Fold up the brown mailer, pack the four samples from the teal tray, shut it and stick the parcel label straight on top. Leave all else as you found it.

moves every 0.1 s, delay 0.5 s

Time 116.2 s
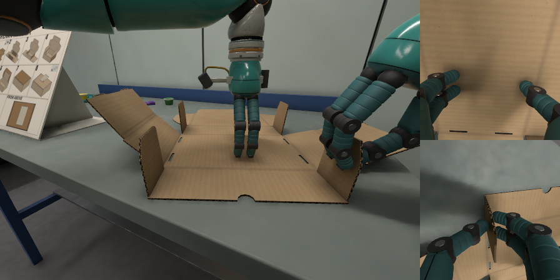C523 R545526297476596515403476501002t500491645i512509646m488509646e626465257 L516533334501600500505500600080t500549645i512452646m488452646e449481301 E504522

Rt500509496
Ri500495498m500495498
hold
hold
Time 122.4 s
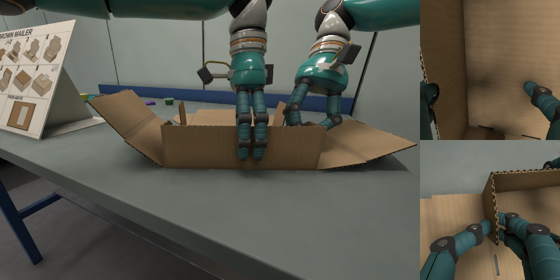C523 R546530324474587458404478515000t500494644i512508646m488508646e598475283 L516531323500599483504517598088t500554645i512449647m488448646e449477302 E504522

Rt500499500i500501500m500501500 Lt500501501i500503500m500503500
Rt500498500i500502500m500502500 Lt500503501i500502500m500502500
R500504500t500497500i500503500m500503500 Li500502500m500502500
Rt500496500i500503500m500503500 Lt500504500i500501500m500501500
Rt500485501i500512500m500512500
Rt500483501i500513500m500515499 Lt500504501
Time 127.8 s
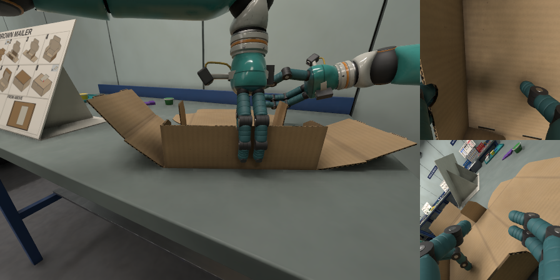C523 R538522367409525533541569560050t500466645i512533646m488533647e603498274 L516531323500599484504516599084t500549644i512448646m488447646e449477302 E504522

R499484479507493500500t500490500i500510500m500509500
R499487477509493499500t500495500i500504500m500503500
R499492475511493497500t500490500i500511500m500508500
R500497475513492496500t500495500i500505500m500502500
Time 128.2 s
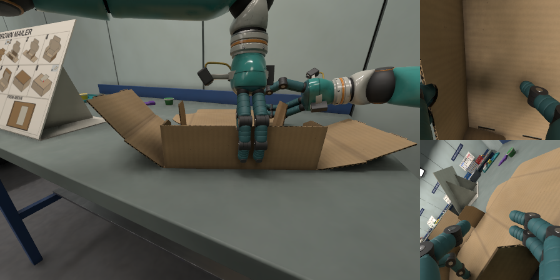C523 R538520362408520533537570561057t500463646i512536647m488538647e605502270 L516531323500599484504516599084t500549644i512448646m488447646e449477302 E504522

R500501475514492496500t500488499i500512499m500509499
R500503475515492496500t500494500i500506500m500502500
R501506475516491496500t500488500i500512500m500508500e510504487
R502508475517491496500t500484500i500516500m500514500
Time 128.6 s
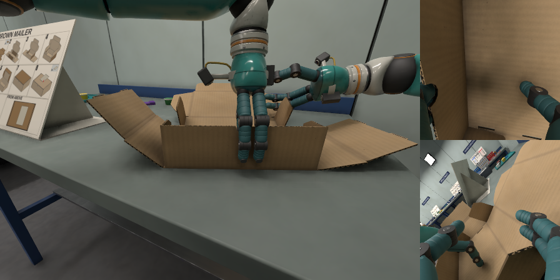C523 R537513352405518526531557576079t500453646i512545647m488553646e610503266 L516531323500599484504516599084t500549644i512448646m488447646e449477302 E504522

R503510476517491497500t500485500i500515500
R504512478517490499500i500510499m500509500
R504514482515491500500t500495499
R504516486512492500500t500502500i500498500m500493504
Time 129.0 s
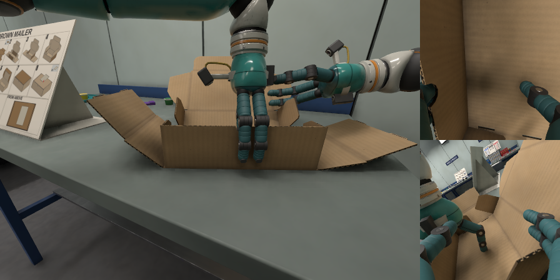C523 R537513343403518519524536590098t500444646i512554647m488562645e614504261 L516531323500599484504516599084t500549644i512448646m488447646e449477302 E504522

R503518491508494500500m500487505
R502520495503495501500t500506500i500496500m500488504
R500520496500497501500i500496500m500482503
R499520497498498500500t500509500i500492500m500483503
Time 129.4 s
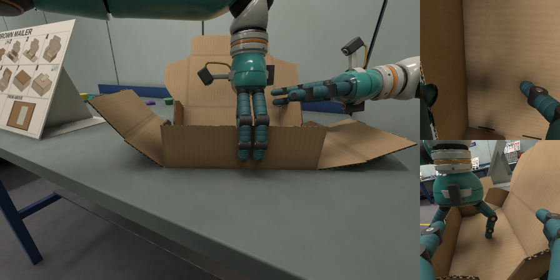C523 R539516333402517509511507599126t500429645i512570647m488583642e615508256 L516531323500599484504516599085t500549644i512448646m488447646e449477302 E504522

R499520498497499500500t500508500i500489500m500483502
R499519498495499500500t500506500i500489500m500483502
R499519498494499501500t500504500i500489500m500483502
R499519498494499501500t500504500i500489500m500483502
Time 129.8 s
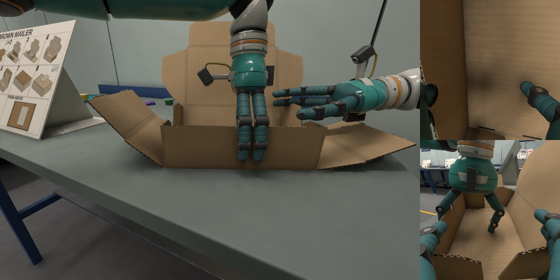C523 R539518331401515506505496600119t500435646i512565647m488575644e614511256 L516531323500599484504516599085t500550644i512448646m488447646e449477302 E504522

R498519499t500505500i500489500m500483502
R498519499493500500500t500506500i500489500m500484502
R499520500494500500500t500507500i500488500m500485501
R499520501t500507500i500488500m500486501
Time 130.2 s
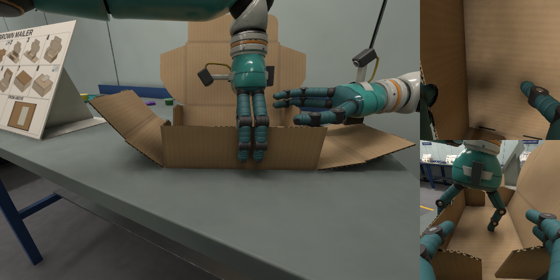C523 R539520330401516506504490599098t500443646i512552647m488563645e614512255 L516531323500599484504516599085t500550644i512448646m488447646e449477302 E504522

R499520502495500501500t500507500i500488500m500487501 Lt500503501i500499500m500499500
R499520502496500501500t500508500i500488500m500488500 Lt500504501i500498500
Rt500509500i500487500m500488500 Lt500505501
Rt500511500i500493500m500488500 Lt500506501
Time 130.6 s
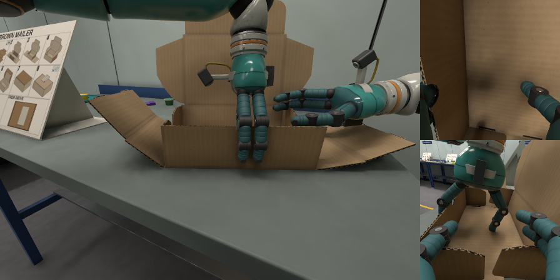C523 R538520330401516506504489599077t500450646i512539647m488548646e614513255 L516531323500599484504516599085t500550644i512449646m488448646e449477302 E504522

Rt500512500i500494500m500488500 Lt500507502m500499501
Rt500512500i500496500m500487500 Lt500508502
Rt500512500m500486500
Rt500512500m500487499 Lt500509501
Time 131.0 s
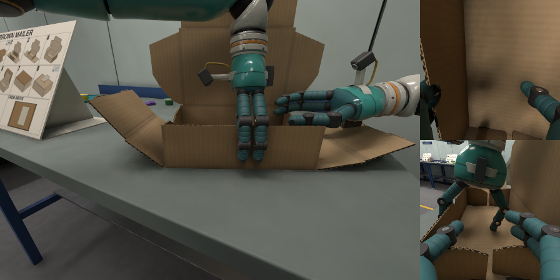C523 R538521330401516506504490599052t500459646i512522647m488533647e614513255 L516531323500599484504516599085t500550644i512447646m488447646e449477302 E504522

Rt500511500m500491499 Lt500510500
Rt500506500m500490499 Lt500511500
Rt500504500 L499513501496500501500t500516499i500496500m500497499
L496506497502500500500t500518499m500496500
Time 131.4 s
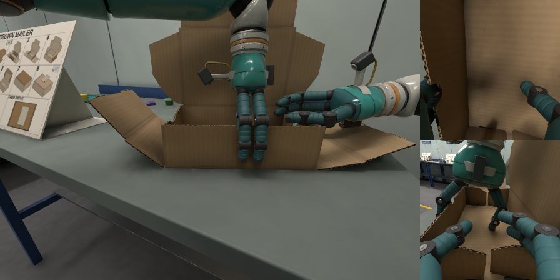C523 R538521330401516506504488599034t500473646i512518647m488529648e614513255 L516531323500599484504516599086t500550646i512447646m488446647e449477302 E504522

L493498494508500500500t500518498
Rm500490498 L492482494509499500500t500516497i500495500m500495500
Rm500490498 L495467494509500499500t500500499e486477501
L497459497505500500500t500494501e493473501
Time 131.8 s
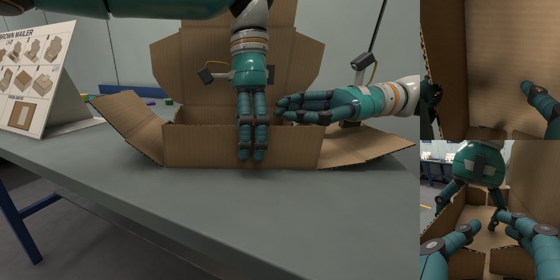C523 R538521330401516506504487599026t500480646i512517647m488528648e613513255 L516531322499599485504515599091t500553646i512445646m488445647e449477302 E504522

L497456501500498500500t500488501i500502500m500503500e497474500
L489461504497488497500t500488502i500506501m500505501
L478468507496478494500t500496500i500503500m500503500
L469479508495470493500t500498500i500505500m500504500
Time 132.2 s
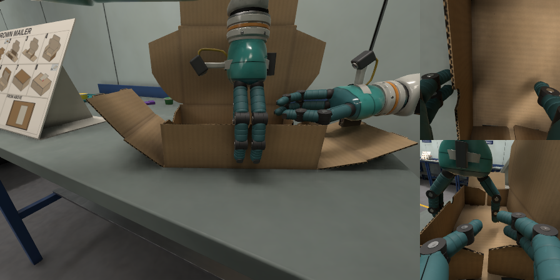C523 R538521330401516506504487599023t500481646i512517647m488526648e614513254 L513524319500600499503501600112t500570644i512441647m488440647e441472302 E504522

Rm500497499 L466487509495466492500t500496500i500504500m500507500
Rt500509496i500493497m500490497 L466491510494465491500t500491500i500504500m500504500
Rt500516493i500488495m500484495 L465491510493464491500t500490500i500508500m500507500e454500487
Ri500489496 L465490509492464492500t500492500i500510498m500509498
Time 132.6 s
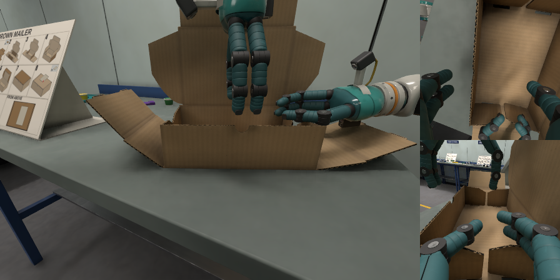C523 R538521330401516506504487599023t500481646i512517647m488526648e613513254 L508506320505600499486502599096t500557646i512444647m488443647e435463302 E504522

Rt500507497i500495498m500487497 L465490509490465492500t500494498i500507499m500507499
Rt500499501i500501500m500490498 L465491509489466491500t500494496i500506497m500507496
Rt500494503i500504502m500493499 L465491509488466491500t500494494i500510488m500510488
Rt500493503i500505502m500494499 L465490509488466492500t500493491i500506493m500507491
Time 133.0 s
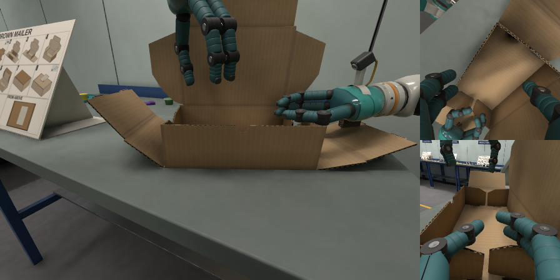C523 R538521330401516506504487599012t500489643i512511645m488524646e613513254 L494500323520598497440514578083t500550646i512449647m488449647e416463298 E504522

Rt500493503i500505502m500495500 L467491509488468492500i500503493m500503493e469495478
Rt500494502i500504501m500496500 L480495506492480495500t500497495i500503494m500502495
Rt500495502i500504501m500496500 Lt500499497i500503495
Rt500495502m500496500
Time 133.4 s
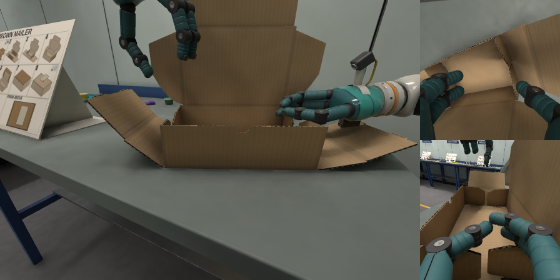C523 R538521330401516506504487599005t500494641i512508643m488522646e613513254 L479495326535594497412533535063t500542642i512461642m488462641e399464290 E504522

Rt500497501i500501500m500495499 Lt500499497
Lt500498501i500501500m500502500
L500501501500500500500t500496502i500504499m500504499
Lt500504505i500498502m500498502
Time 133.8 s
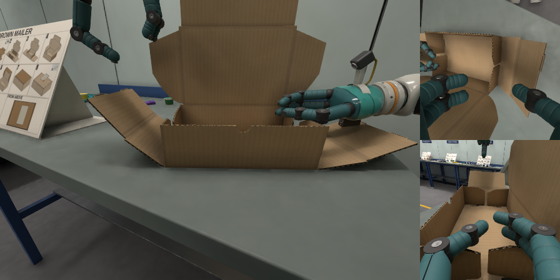C523 R538520330401516506504488599013t500489643i512513645m488523647e614513255 L470492328543590498410543502052t500536634i512467633m488467633e390462285 E504522

Lt500514509i500488509m500488509
Lt500524511i500473515m500473515
Lt500533508i500467512m500467512
Lt500522504i500473505m500472505
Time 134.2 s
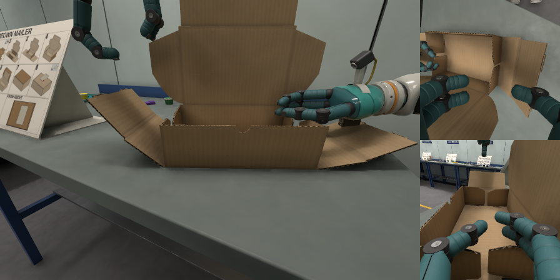C523 R538520330401516506504488599014t500488644i512514645m488523646e613513255 L470492328542591498409542503048t500534634i512468632m488469632e390462285 E504522

Lt500514500
Lt500507499i500494500
Li500497500m500498500
hold
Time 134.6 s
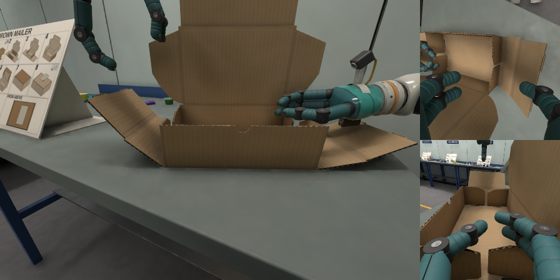C523 R538520330401516506504488599014t500488644i512514645m488523646e613513255 L470492328542591499409542503100t500559646i512442646m488442646e390462284 E504522

Rt500499500i500499500m500494499 L495503502500500498500t500495500i500505500m500505500
Rm500493499 L485505502500500495500m500505500
L477507501500500493500t500489500i500511500m500511500
Ri500499500 L475507501500500492500t500490499i500510499m500511499
L475508501499500492500t500491499i500510499m500511499
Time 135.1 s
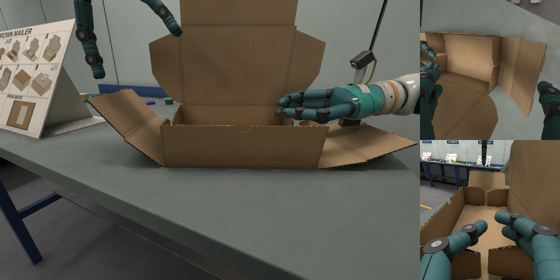C523 R538520330401516506504488599014t500488644i512514645m488523646e613513255 L470492328542591499409542503126t500575646i512426647m488426647e390462284 E504522

L476508501499500492500t500493500i500510500m500511500
L481509501500500489500t500494500i500510500m500505500
Rt500498501m500494499 L490511501500500485500t500494500i500505500m500506500
Ri500501500 L502514501499500483500t500501500i500499500m500499500e490514486
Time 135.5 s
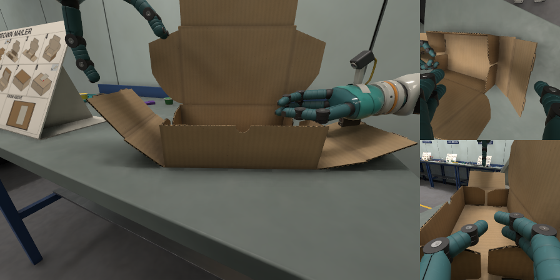C523 R538520330401516506504488599013t500489643i512513645m488523646e613513255 L462494328551586499414551503109t500564646i512438647m488438647e383464278 E504522

Rt500497501m500495499 L515516502499499482500i500494500m500495500
L523519501499499484500t500507500i500491500m500491500
Rt500497501i500501501 L524524500499500490500
L522524501500500494500
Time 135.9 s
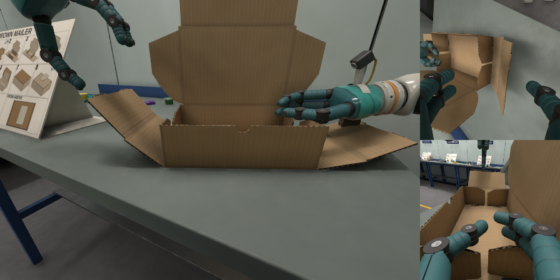C523 R538520330401516506504488599013t500489643i512513645m488523646e613513255 L454497328562578498422562503092t500556646i512448647m488447647e375468269 E504522

L521524501500500496500
L521519500500500497500
L522512500500500497500
Rt500497501m500496500 L522501501500500494500t500505500i500495500m500495500e506508506
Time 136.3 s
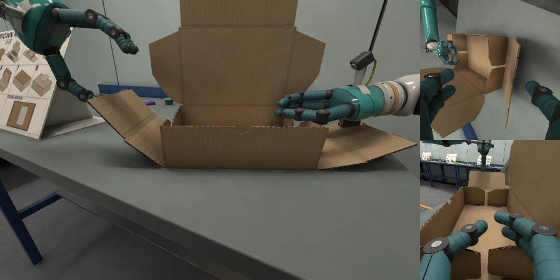C523 R538521330401516506504488599014t500488644i512514645m488523646e613513255 L461504328579561497439579501101t500560646i512442647m488441647e375478268 E504522

Ri500501500 L521492501499500489500
Rt500496501 L516487502499499484500
L511489502500499482500t500501500
Rt500496501m500496499 L507492502500499481500
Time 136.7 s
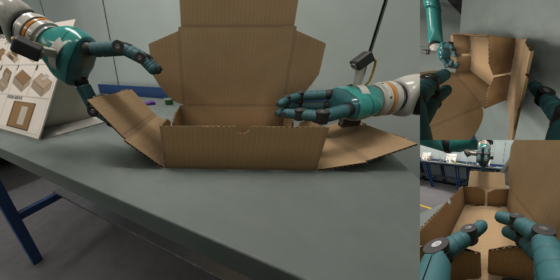C523 R538521330401516506504488599014t500488644i512515646m488523646e613513255 L471513327583556497444583502105t500562646i512440647m488439647e378485270 E504522

L507495501499500480500t500499500
Rt500498500m500495499 L506498501499500484500t500498500
Rt500499500i500499499m500494499 Lt500497500
Rt500500499i500498499 L502500502500500498500
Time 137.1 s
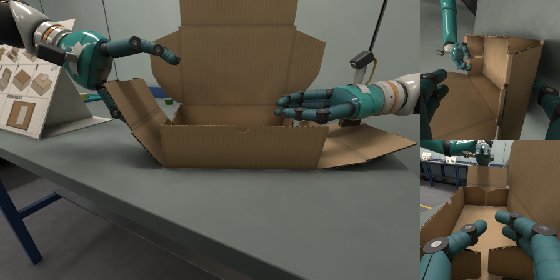C523 R538520330401516506504488599016t500487644i512515646m488524647e613513255 L479508327593538497463593501116t500568645i512435647m488435647e379492270 E504522

Rt500501500i500497499m500493499 L502500502t500496501
Rt500501499i500497499m500492498 Lt500496501
Rt500502499i500497499m500491498 L502502501497500500500t500495501
Rt500500501m500492499 L502505501490499499500t500495502
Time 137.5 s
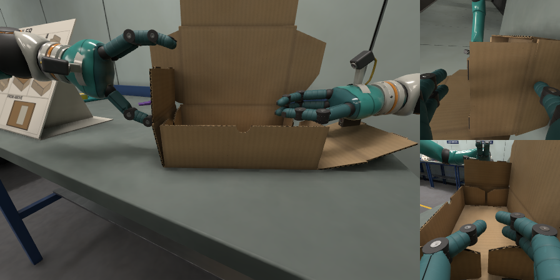C523 R538520330401516506504488599016t500487644i512515646m488524647e614513255 L481506327598518497482598500117t500569645i512435647m488435647e382502267 E504522

Rt500499501m500493499 L502507501484498499500
Rt500498501i500501500m500494499 L502508500481498499500t500496502e503505500
Rt500497501i500502501m500495499 L502508500481498499500t500497501e504508499
Rt500496501i500503501m500496499 L501508501480498499500e505511499
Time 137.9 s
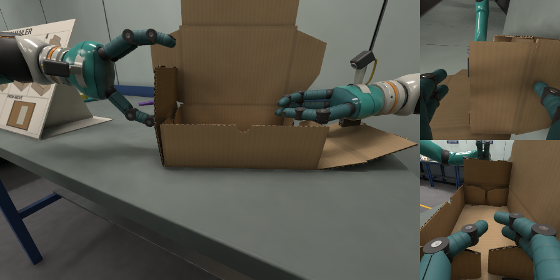C523 R538520330401516506504488599011t500490642i512512645m488523646e614513255 L481506327598517497483598499116t500568645i512435647m488435647e382502267 E504522

Rt500495501i500503501m500497500 L501509501480498499500t500499500e504508499
Rt500496501 L501508501481498499500t500501500e502504500
Rt500498501m500496500 L501507500481498500500e503507499
Rt500501500i500498500m500493499 L501509500480498500500t500502500e504509498
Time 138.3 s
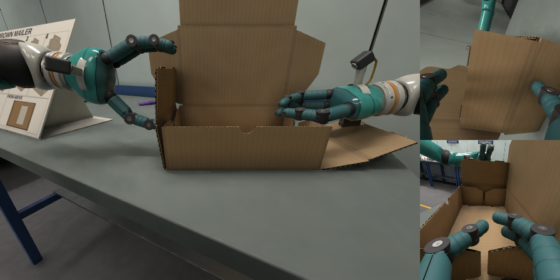C523 R538521330401516506504488599011t500489643i512512645m488522646e613513254 L481508328599516496484596477112t500564646i512435647m488435647e383504267 E504522

L501511501480498499500t500502499e503505499
L501513502480498500500m500510503e503506498
Rt500498500i500501500m500495499 L501515502478497500500t500497500i500502500m500513505e504510497
Rt500497501m500496499 L501516500477497500500t500484503i500511502m500525509e502509497
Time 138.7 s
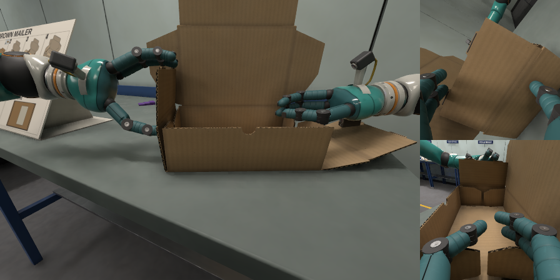C523 R538521330401516506504488599015t500487644i512514646m488523647e614513255 L480511327599514495486586451113t500564646i512435647m488432646e384506266 E504522

Rt500496501i500502500 L500520502475497501500t500471503i500521503m500535510e501507497
L501524504472496501500t500466502i500526503m500541511e504511496
Rt500497501 L501530505469496501500t500472501e504512495
R501503505500500500500 L501504505501501501500e499498501
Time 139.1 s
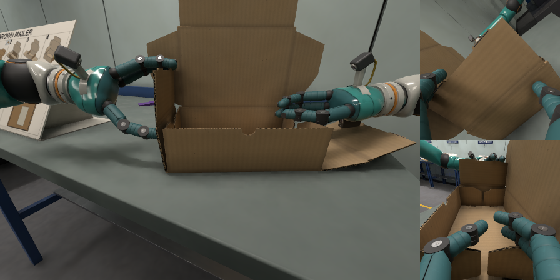C523 R538521330401516506504488599012t500489643i512513646m488523647e613513255 L480512328599512494488572431126t500568645i512433646m488417640e385509266 E504522

Lt500489500
Lt500494499i500516500m500539508
L502507499491500501500t500493498i500511499m500532503
R499504499498500501500
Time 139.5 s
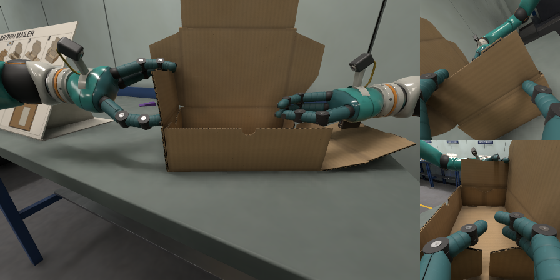C523 R538521330401516506504488599015t500488644i512514646m488524646e613513256 L480510327600508495491558419102t500547647i512441648m488414639e386511266 E504522

Ri500499500m500498500 Lt500493497i500508498m500528500
Rt500501500 Lt500531499i500479499m500501500
Lt500541497i500472499m500493500
Rm500498500 Lt500531498m500492501
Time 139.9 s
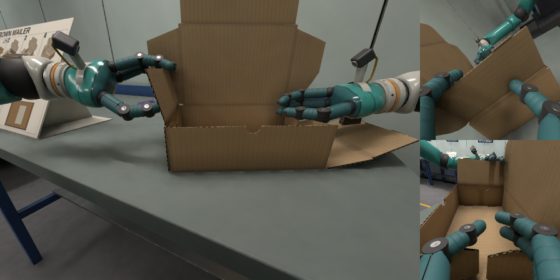C523 R538520330402517506504487599015t500486644i512515646m488520646e614512254 L480508328599509495490565425072t500535647i512458649m488434646e385509265 E504522

Rt500499500 Lt500510499
Ri500501500m500499500 Lt500499501
Rt500498500 Lt500498501m500507502
R500505501t500501500i500499500 Lt500501501i500498500m500507503
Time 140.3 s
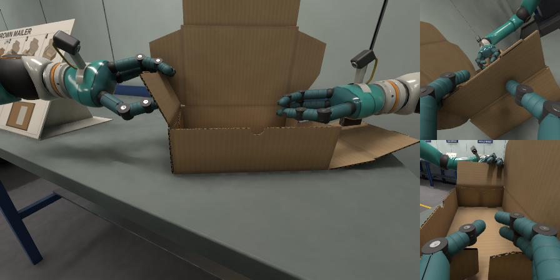C523 R538520330402516506504488599014t500486644i512514646m488520646e614513254 L480508328600508495491563423081t500546647i512455648m488440646e385509265 E504522

R500508501498500500500t500507498i500495499m500495499 Lt500503500i500497500m500506503
R500511501t500513495i500490497m500490497 Lt500505500i500495500m500504503
R499514501497500500500t500515494i500488496m500488496 Lt500506500i500493500m500502503
R499516501496500500500t500508497i500494498m500491498 L501506501499501501500i500495500m500503503
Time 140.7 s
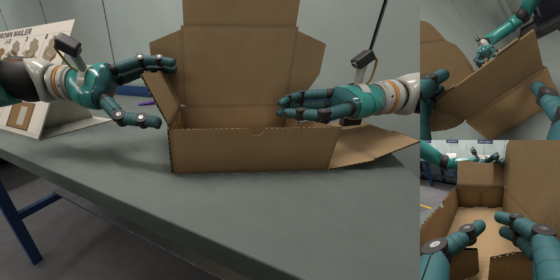C523 R538520330402516506504488599015t500485644i512514646m488520646e613513254 L480509327600509495491563423113t500564645i512438647m488430645e385510265 E504522

R500516500t500499501i500500501m500496500 L501504499508500501500m500505503
Rt500494503i500503502m500499501 L502502497518500500500m500507503
R500516499t500487505i500509503m500503502 L502499495524500499500m500507502
Rm500502502 L501497495526499499500e498507491
Rm500502502 L501497496526499500500m500501500
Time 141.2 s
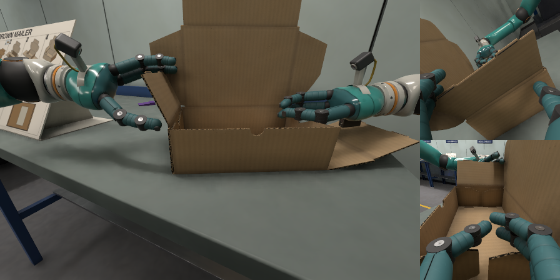C523 R538521331402516506505489599000t500497640i512505643m488513644e613513255 L480509327599509495491563423125t500570646i512431647m488426646e385510266 E504522

Rt500496501m500500501 L502497496526499500500m500497499
L502497496525499499500t500499500m500497498
Rm500498500 L502497496524499499500m500497499
Rm500497500 L504499498518499499500
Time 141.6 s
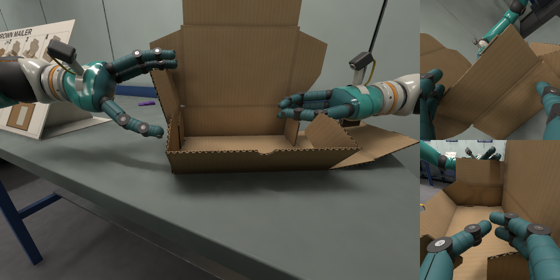C523 R538521331402517507504488599008t500489644i512511646m488515646e613513255 L481509325600509498492582443124t500572645i512429647m488432648e385513262 E504522

Rt500499500 L507502500511500499500t500497501
Rm500496499 L506502501505500499500
Rt500501500
Rm500496499 L502501502500500500500
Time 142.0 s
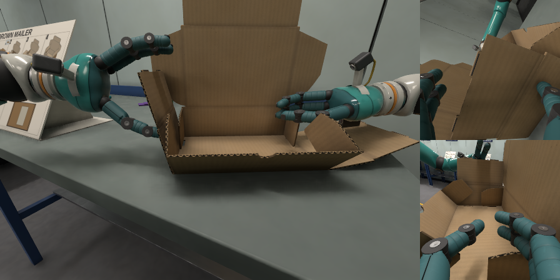C523 R538521330402517507505487599016t500483646i512515647m488517647e613513255 L481507323600508502493597479126t500573645i512429647m488431647e385517258 E504522

Rm500496499
Lt500498501
R500515500492499501500m500496499 L502501501500500504500t500494501i500505500m500504500
R500513501487499501500m500496499 L502503499503501515500e485472511
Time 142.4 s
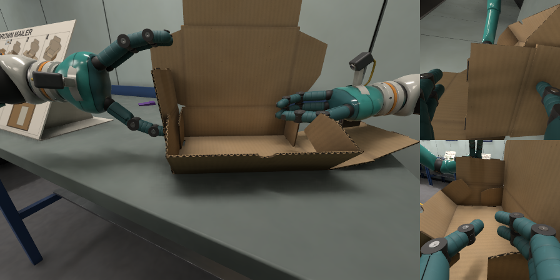C523 R538521331402517507505487599016t500483646i512515647m488517647e613513255 L482507322600507503494600493126t500572645i512429647m488429647e386519257 E504522

R500512502483500501500 L502505497504501526500t500496500m500504500
R500512502481500501500 L501509495502501530500t500497501i500502501m500502501
R500512502480499501500 L499511491500500528500t500488502i500509502m500509502
R500512502480499501500 L498512482499500522500t500501500i500501500m500501500
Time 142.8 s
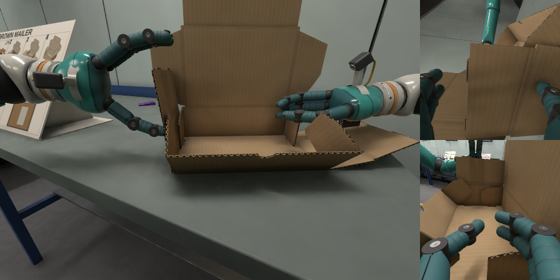C523 R538521331402517507505488599014t500484646i512515647m488516647e613513255 L483507322600508503492600494125t500572645i512430647m488429647e386518258 E504522

R500513501482499501500m500501500 L498511473499500517500t500495501i500505501m500505501
Rm500503501 L499507465499500513500t500501498i500501498m500500498
Rm500505501 L501503460499500511500t500493498i500508498m500507498
R499516498494500501500m500506501 L503502457499501511500t500492499i500508499m500507499
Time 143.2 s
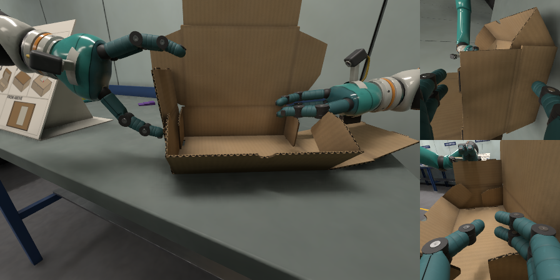C523 R538520332402519504505505600013t500484646i512515647m488512646e613510258 L483511320590543503457590498114t500565646i512435647m488434648e378498265 E504522

Rm500506502 L506502460499501511500t500491500i500511500m500510500
Rm500507502 L510504470498501510500t500493500i500511500m500512500
Rm500507502 L514507481498501510500t500494500i500510500m500511500
L519510490499500511500t500495500i500512500m500511500
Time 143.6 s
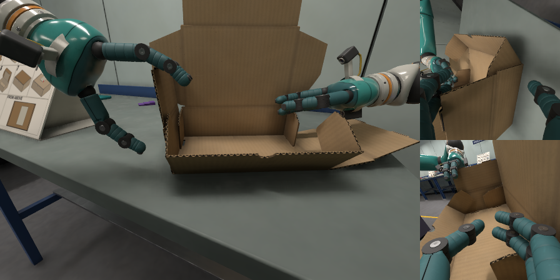C523 R538518332402519501504518598011t500484646i512515647m488510645e613508260 L481515306577564504436577497103t500560647i512441647m488440648e374488263 E504522

Rm500507501 L522512496499500511500t500494500i500512500m500511500
L523513499499500511500t500493500i500512500m500512500
Rm500507502 L523513499499500511500t500492500i500512500m500512500
Rm500508502 L523513499499500511500t500491500i500512500m500512500
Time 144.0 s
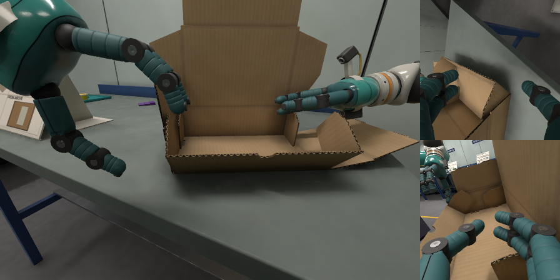C523 R538518332402520501505518598013t500484646i512515647m488512646e613508260 L484517291566575503425566497080t500550646i512454647m488452647e376485268 E504522

L524513500499500511500t500489500i500512500m500513500
L528513501499500511500t500488500i500512500m500513500
Rm500508502 L532512501499500510500t500487500i500512500m500513500
L536507503500500506500t500487500i500506500m500506500
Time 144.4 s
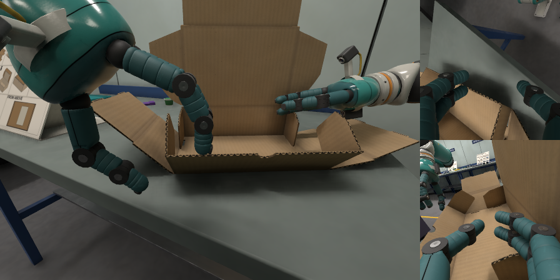C523 R538518332402520501505518598013t500484646i512515647m488513646e613508259 L492522288553585502415553496059t500543646i512468647m488466647e391489282 E504522

L539503505500500502500t500487499i500506499m500507499
Rm500508501 L539501506t500494499i500503499m500504499
L533500509t500491496i500510497m500510497
L517498513t500495500i500501500m500502500
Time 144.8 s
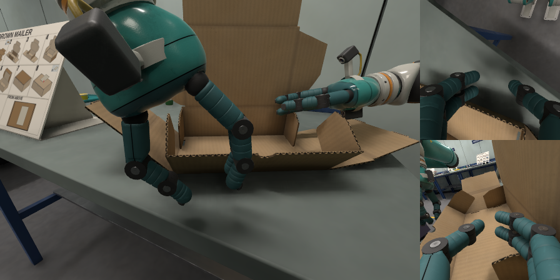C523 R538518332402520501505518598013t500484646i512515647m488514646e613508259 L503528288538592501408538496031t500530646i512482647m488481647e411490294 E504522

L504496517t500497501
L499494519t500499501
L499493518t500495498i500504499m500504499
L500494519t500499500i500500501m500499500
